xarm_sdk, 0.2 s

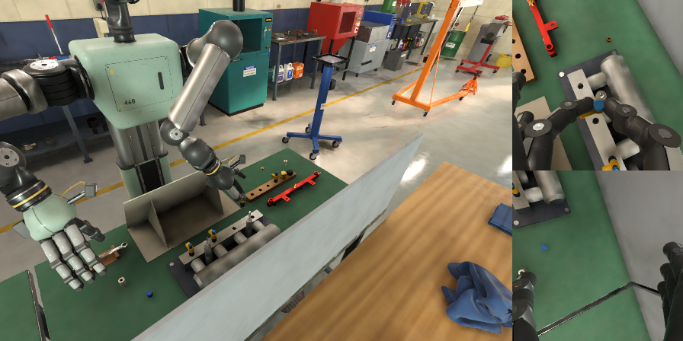R 578 -317 351, 42 27 -87, 90 -26 36, 126, tips 0 -75 145, 23 74 147, 0 74 147, -23 74 147. L 525 118 231, 25 52 -81, 89 -46 -2, 7, tips 0 14 144, 23 -79 145, 0 -11 146, -23 -77 145. Base. Camera 1022 -284 833, -58 54 -61, 65 76 5
right.set_servo_cartesian([578.1, -317.5, 350.8, 157.7, -20.6, 81.9])
right.set_gripper_position(850)
right.move_thumb(0.0, -75.3, 145.1)
right.move_index(23.0, 73.7, 146.7)
right.move_middle(0.0, 73.7, 146.7)
right.move_ring(-23.0, 73.7, 146.7)
left.set_servo_cartesian([525.3, 117.8, 231.1, -178.6, -35.6, 61.8])
left.set_gripper_position(48)
left.move_thumb(0.0, 14.4, 143.9)
left.move_index(23.0, -78.6, 144.5)
left.move_middle(0.0, -10.5, 145.8)
left.move_ring(-23.0, -77.3, 145.1)
base.move(0.0, 0.0, 0.0)

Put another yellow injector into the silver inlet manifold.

right.set_servo_cartesian([578.1, -317.1, 350.8, 157.7, -20.6, 82.0])
right.move_index(23.0, 73.6, 146.8)
right.move_middle(0.0, 73.6, 146.8)
right.move_ring(-23.0, 73.6, 146.8)
left.set_servo_cartesian([521.6, 96.1, 184.3, -179.1, -35.8, 64.6])
left.set_gripper_position(0)
left.move_thumb(0.0, 1.2, 137.7)
left.move_index(23.0, -78.3, 144.6)
left.move_middle(0.0, 10.9, 135.1)
left.move_ring(-23.0, -78.2, 144.9)
base.move(0.0, 0.1, 0.0)
